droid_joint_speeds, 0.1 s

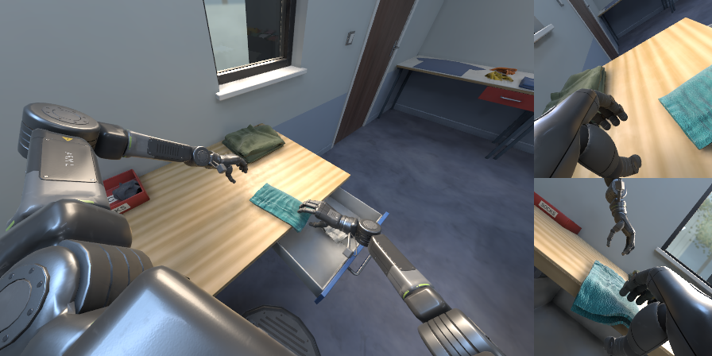R joints 42 12 -61 50 135 -48 -106, 487 84 804, 8 66 -75, 9 74 67, 61, tips 14 9 125, 21 85 125, 4 85 125, -13 86 122, -27 87 109. L joints 109 68 -147 92 125 -3 -20, 496 407 888, 14 -16 -98, -96 20 -17, 52, tips 15 -13 124, 21 -80 125, 4 -80 125, -13 -80 121, -27 -83 109. Torso joints 348. Base. Head 28 45. Camera 68 41 1441, 61 33 -72, 47 -88 0

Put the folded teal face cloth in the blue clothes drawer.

[0.03, -0.09, 0.01, -0.09, -0.03, 0.01, 0.00, 0.34, 0.000, 0.000, 0.000, 0.000, 0.000, 0.000, 0.000, 0.000, 0.000, 0.000, 0.000, 0.000, 0.000, 0.000, 0.000, 0.00, 0.00, 0.00, 0.00, 0.00, 0.00, 0.00, 0.45, 0.000, 0.000, 0.000, 0.000, 0.000, 0.000, 0.000, 0.000, 0.000, 0.000, 0.000, 0.000, 0.000, 0.000, 0.000, 0.000, 0.000, 0.000, 0.00, 0.00, 0.00]
